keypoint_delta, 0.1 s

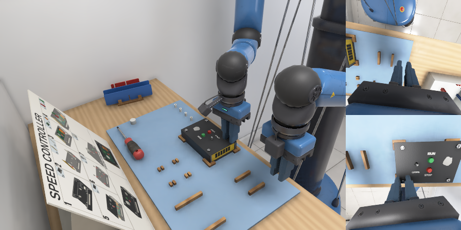R 118 509 591, 1 100 0, -65 1 76, 15. L 198 471 410, 0 100 0, 51 0 -86, 12. Camera 566, -6 57 82, 99 10 0

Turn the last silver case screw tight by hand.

R500500500496500505504500496 L500500500
